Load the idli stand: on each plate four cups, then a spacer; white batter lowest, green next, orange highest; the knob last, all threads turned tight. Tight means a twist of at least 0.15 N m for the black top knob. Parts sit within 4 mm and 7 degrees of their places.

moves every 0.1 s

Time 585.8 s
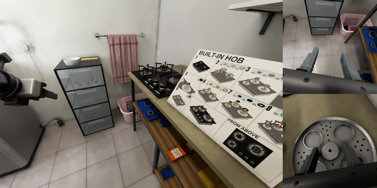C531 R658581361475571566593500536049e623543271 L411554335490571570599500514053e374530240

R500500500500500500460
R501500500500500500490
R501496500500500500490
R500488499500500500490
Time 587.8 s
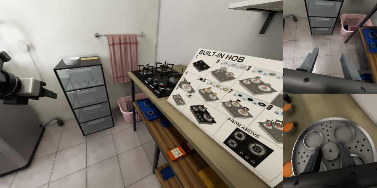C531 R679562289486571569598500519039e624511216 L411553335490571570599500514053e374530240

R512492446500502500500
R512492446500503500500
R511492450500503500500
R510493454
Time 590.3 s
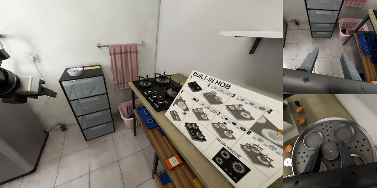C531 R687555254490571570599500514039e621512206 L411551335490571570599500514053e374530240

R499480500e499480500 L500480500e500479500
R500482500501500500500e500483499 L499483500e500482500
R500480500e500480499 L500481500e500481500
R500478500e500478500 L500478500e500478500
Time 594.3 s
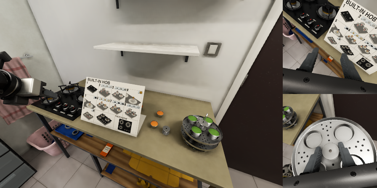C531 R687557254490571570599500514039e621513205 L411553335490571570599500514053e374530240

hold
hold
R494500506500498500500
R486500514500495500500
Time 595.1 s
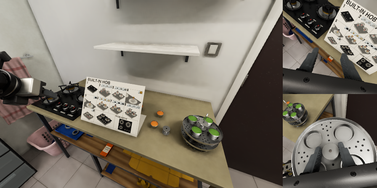C531 R672558268478571567595500532039e619509204 L411553335490571570599500514053e374530240

R460501538501485500500
R459502537501485500500
R459504536500485500500
R459506535500485501500
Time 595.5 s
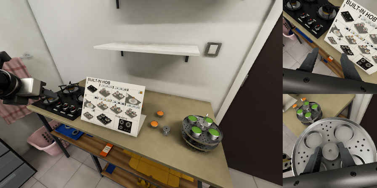C531 R655559284464571560585500552039e619507207 L411553335490571570599500514053e374530240

R459508535500485501500
R458508534500485500500
R458508534500485500500
R459508533501486500500
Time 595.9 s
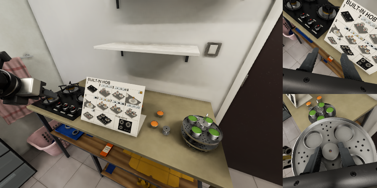C531 R637563299451571550571500570039e622508213 L411553335490571570599500514053e374530240

R460510533501486500500
R459510533500487500500
R459510534500487500500
R460511534500487501500
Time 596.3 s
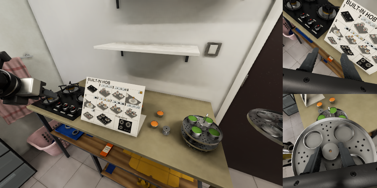C531 R619568313442571540556500583039e627511224 L411553335490571570599500514053e374530240

R460511533500487501500
R460511533501487500500
R460511533501488500500
R461511534500488500500
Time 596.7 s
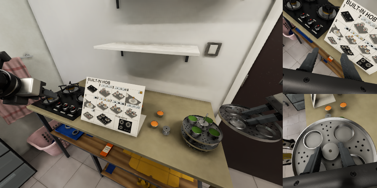C531 R602573328435571528539500592039e630521239 L411553335490571570599500514053e374530240

R461511534500487500500
R461510533500488500500
R465509530500489500500
R470508525501490500500
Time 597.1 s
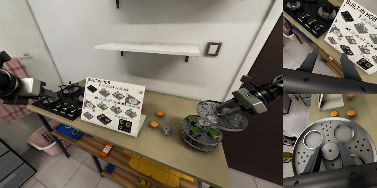C531 R587577341431571516522500597039e628537258 L411553335490571570599500514053e374530240

R478506519501493500500
R485504513500496500500
R493501506500498500500
hold
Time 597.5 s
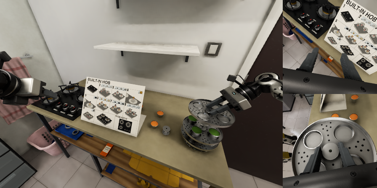C531 R581579346431571512517500599039e624544267 L411553335490571570599500514053e374530240

hold
hold
hold
R498502500
R497504500
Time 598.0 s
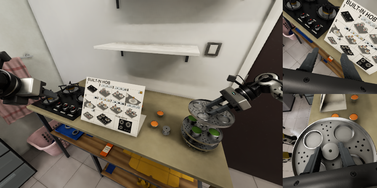C531 R581580346431571512517500599039e624544267 L411553335490571570599500514053e374530240

R497505500
R498505500
R498505500
R499505500
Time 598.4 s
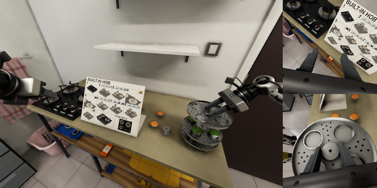C531 R580582346431571512517500599039e624545267 L411553335490571570599500514053e374530240

R500503500
hold
hold
R500503500
R500506500
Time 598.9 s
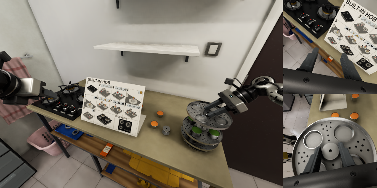C531 R580583346431571512517500599039e624545267 L411553335490571570599500514053e374530240

R500509500
R500509500
R501506500
hold
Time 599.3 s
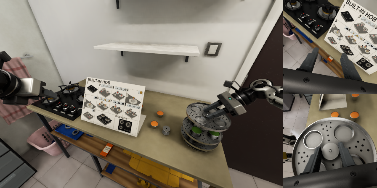C531 R580585346430571512517499599039e624546267 L411553335490571570599500514053e374530240

hold
R501501500
R501498500
hold
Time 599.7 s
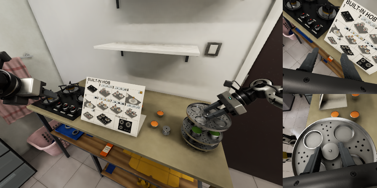C531 R580585346431571512517500599039e624546267 L411553335490571570599500514053e374530240

hold
R500502500
R500505500
R500505500
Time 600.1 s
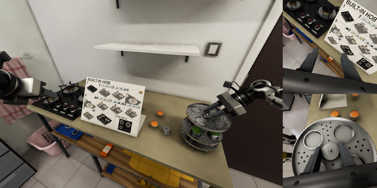C531 R580586346431571512517500599039e624546267 L411553335490571570599500514053e374530240

hold
hold
hold
R500506500
R500514499
